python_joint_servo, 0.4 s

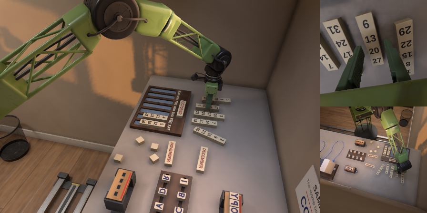R joints -4 59 67 0 54 38, 1070 66 28, 0 0 -100, 56 83 0, 39. Torso joints 604. Base. Camera 538 -602 702, 31 70 -64, 92 -40 0
arm.servo_j([-0.066, 1.023, 1.178, -0.005, 0.942, 0.662])
arm.gripper.move(0.039)
torso.move(0.604)
base.move(0.000, 0.000, 0.000)

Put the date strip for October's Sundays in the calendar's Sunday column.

arm.servo_j([-0.028, 1.057, 1.093, -0.004, 0.995, 0.682])
base.move(-0.018, -0.023, 0.052)
